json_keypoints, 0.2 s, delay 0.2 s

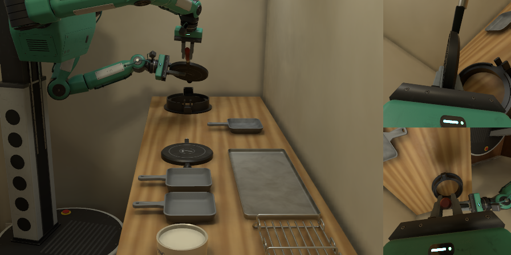R 517 231 269, -12 26 -96, -98 -16 8, 20. L 458 394 169, 97 18 -15, -2 -59 -81, 18. Base. Camera 1019 -1766 617, -22 93 -31, 97 24 1
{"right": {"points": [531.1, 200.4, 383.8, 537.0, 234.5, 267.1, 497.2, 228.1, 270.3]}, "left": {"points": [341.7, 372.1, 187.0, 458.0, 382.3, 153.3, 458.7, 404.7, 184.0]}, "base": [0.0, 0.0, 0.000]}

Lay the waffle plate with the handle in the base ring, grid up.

{"right": {"points": [527.6, 204.1, 372.9, 523.4, 232.9, 256.1, 503.8, 229.3, 257.6]}, "left": {"points": [336.6, 369.8, 178.5, 453.2, 388.3, 154.8, 453.1, 399.4, 171.5]}, "base": [0.0, -0.2, 0.000]}
